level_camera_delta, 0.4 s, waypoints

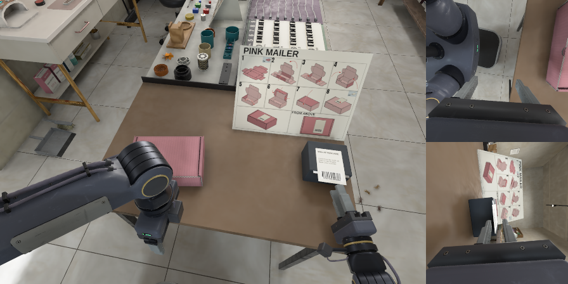R 322 593 238, -3 4 100, 1 -100 4, 24. L -122 529 131, -3 99 -15, 18 16 97, 85. Base. Camera 677, -2 82 57, 100 3 0

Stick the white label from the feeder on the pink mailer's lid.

R500508530504500499497 L499500500501500500501 B500500500
